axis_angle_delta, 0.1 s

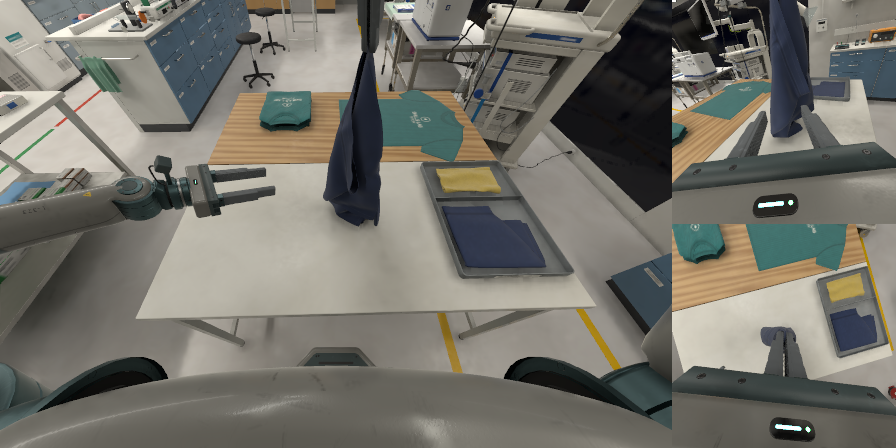R 640 -61 1393, 34 -13 -93, -38 -93 -1, 4. L 548 182 1130, 45 -85 -25, -88 -47 -1, 64. Base. Head 0 54. Camera 127 3 1535, 58 0 -82, 0 -100 0

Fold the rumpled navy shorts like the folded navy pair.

right position: 0.5 0.0 0.0; rotation: 0.05 0.07 -1.00 8.5; gripper: 0.6
left position: 0.1 -1.4 -1.2; rotation: -0.39 -0.16 0.91 2.8
base: 0.0 0.0 0.0
